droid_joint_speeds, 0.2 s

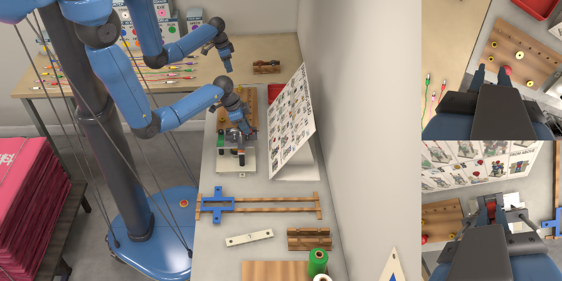R joints -41 2 92 -13 -78 42, 435 26 151, 34 0 -94, 0 -100 0, 19. L joints 43 -5 102 4 -88 -28, 354 449 156, 16 5 -99, 26 -96 0, 32. Torso joints 834. Base. Camera 453 -1087 1175, -10 71 -69, 99 6 -9

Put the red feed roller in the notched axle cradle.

[-0.01, -0.01, 0.01, -0.01, 0.00, 0.01, 0.37, 0.00, 0.00, 0.00, 0.00, 0.00, 0.00, 0.66, 0.000, 0.000, 0.000, 0.00]
